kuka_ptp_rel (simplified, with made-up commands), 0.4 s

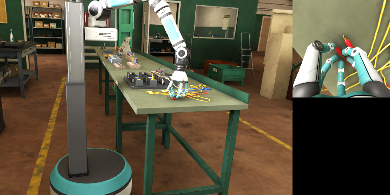R joints 40 67 83 -7 33 -50, 486 -380 885, -8 -2 -100, 96 27 -8, 41, tips 0 -36 147, 16 -5 146, 14 20 147, -15 19 146, -15 -5 147. Torso joints 893. Base. Camera -78 -1717 1259, 26 93 -26, 97 -26 4

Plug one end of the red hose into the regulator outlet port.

PTP_REL {A1 0.03, A2 1.15, A3 -0.80, A4 -0.07, A5 -0.35, A6 0.05}
GRIP(40.9)
SET_thumb({thumb_x 0.0, thumb_y -0.1, thumb_z -1.0})
